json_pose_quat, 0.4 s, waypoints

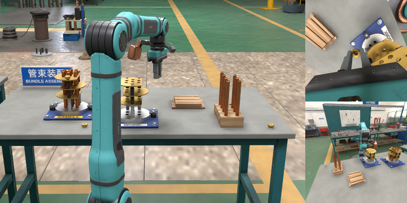R 517 -355 199, 0 0 -100, -69 72 0, 24. Base. Camera -1176 277 680, 89 -32 -32, -34 -94 0
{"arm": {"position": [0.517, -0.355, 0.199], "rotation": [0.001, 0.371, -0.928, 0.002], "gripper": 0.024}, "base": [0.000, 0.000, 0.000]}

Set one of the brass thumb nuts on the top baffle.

{"arm": {"position": [0.539, -0.276, 0.225], "rotation": [-0.001, 0.425, -0.905, -0.002], "gripper": 0.000}, "base": [-0.001, 0.000, 0.000]}
